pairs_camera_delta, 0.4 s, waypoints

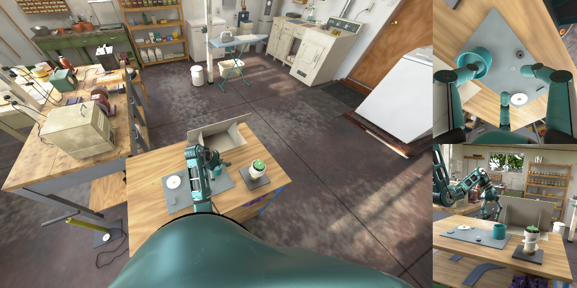R -28 147 776, 1 63 77, -76 51 -40, 69, tips 0 -51 152, 34 20 147, -32 19 145. Base. Camera 1713, 0 -63 -78

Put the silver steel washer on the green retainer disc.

position x=-60 y=+61 z=+60 rotation rx=+0.4 ry=-6.9 rz=-7.8 grip=-33 thumb thumb_x=+0 thumb_y=+19 thumb_z=-16 index index_x=-16 index_y=-9 index_z=-11 middle middle_x=+12 middle_y=-7 middle_z=-8 | base forward=+1 left=+0 turn_left=+0.0
